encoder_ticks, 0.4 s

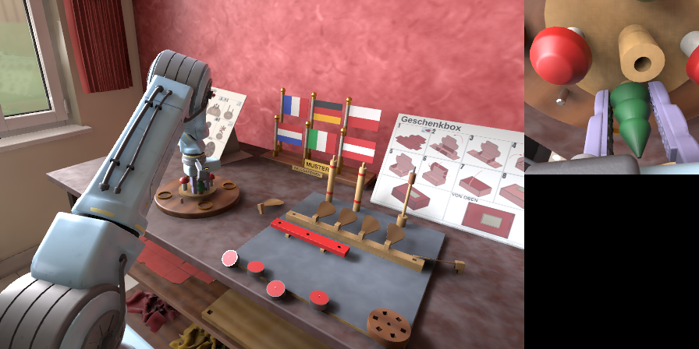R joints -21 52 22 78 -39 63 -42, 570 343 53, 1 0 -100, 96 -28 1, 30. Torso joints 451. Base. Camera -16 -336 500, 74 54 -41, 60 -80 3
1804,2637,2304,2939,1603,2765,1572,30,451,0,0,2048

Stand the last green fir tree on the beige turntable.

1804,2637,2304,2940,1603,2765,1572,45,451,0,0,2048
